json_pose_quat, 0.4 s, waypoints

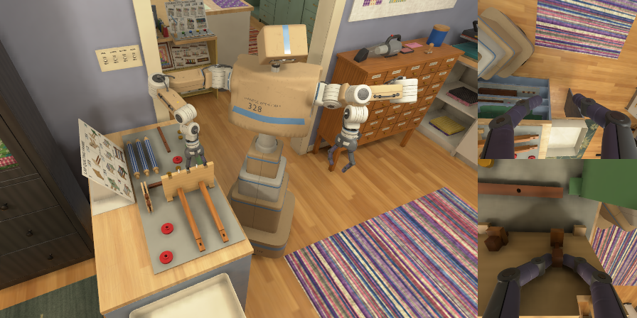R 367 -268 116, 14 16 -98, -66 75 3, 9, tips 0 -13 144, 0 12 146. L 321 351 299, 17 0 -99, 61 79 10, 44, tips 0 30 146, 0 -30 146. Base. Camera 1245 164 1116, -70 -18 -69, -28 96 3
{"right": {"position": [0.367, -0.268, 0.116], "rotation": [0.094, -0.348, 0.932, 0.050], "gripper": 0.009, "thumb": [0.000, -0.013, 0.144], "index": [0.000, 0.012, 0.146]}, "left": {"position": [0.321, 0.351, 0.299], "rotation": [0.081, 0.326, 0.941, 0.027], "gripper": 0.044, "thumb": [0.000, 0.030, 0.146], "index": [0.000, -0.030, 0.146]}, "base": [0.000, 0.000, 0.000]}

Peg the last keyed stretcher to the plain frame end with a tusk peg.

{"right": {"position": [0.366, -0.268, 0.105], "rotation": [0.095, -0.347, 0.932, 0.050], "gripper": 0.000, "thumb": [0.000, 0.013, 0.130], "index": [0.000, -0.028, 0.118]}, "left": {"thumb": [0.000, 0.031, 0.146]}}
